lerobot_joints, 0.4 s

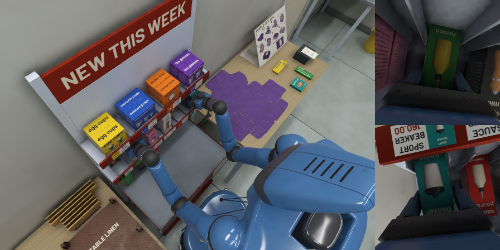R joints 8 26 124 7 -86 -4, 659 -269 1048, 90 0 -44, 0 100 0, 74. L joints -7 32 112 -6 -80 4, 717 164 1048, 90 0 -44, 0 100 0, 60. Torso joints 538. Base. Camera 191 387 2160, 28 -40 -87, -74 -67 7
{"right_j1.pos": 8.1, "right_j2.pos": 25.7, "right_j3.pos": 124.0, "right_j4.pos": 7.4, "right_j5.pos": -86.0, "right_j6.pos": -4.0, "right_grip.pos": 78, "left_j1.pos": -6.7, "left_j2.pos": 31.6, "left_j3.pos": 112.0, "left_j4.pos": -6.1, "left_j5.pos": -79.7, "left_j6.pos": 4.0, "left_grip.pos": 63, "t1.pos": 537.9, "forward.pos": 0.0, "left.pos": 0.0, "turn_left.pos": 0.0}

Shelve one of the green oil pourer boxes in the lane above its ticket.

{"right_j1.pos": 8.1, "right_j2.pos": 25.7, "right_j3.pos": 124.0, "right_j4.pos": 7.4, "right_j5.pos": -86.0, "right_j6.pos": -4.0, "right_grip.pos": 78, "left_j1.pos": -6.7, "left_j2.pos": 31.5, "left_j3.pos": 112.0, "left_j4.pos": -6.1, "left_j5.pos": -79.7, "left_j6.pos": 4.1, "left_grip.pos": 78, "t1.pos": 537.8, "forward.pos": 0.1, "left.pos": -0.2, "turn_left.pos": 0.0}
